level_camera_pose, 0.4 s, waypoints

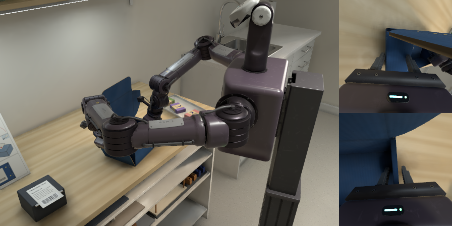R -105 828 1300, -32 91 26, 47 -8 88, 34. L -212 767 1084, 23 86 45, 41 -51 76, 60. Base. Camera 850, 1 49 87, 100 -1 0
R474707575468591526547492588034 L447692521523586545541449576060 B500500500

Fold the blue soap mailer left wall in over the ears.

R474709575467590527547491588034 L449696528497595532548473584036 B500500501
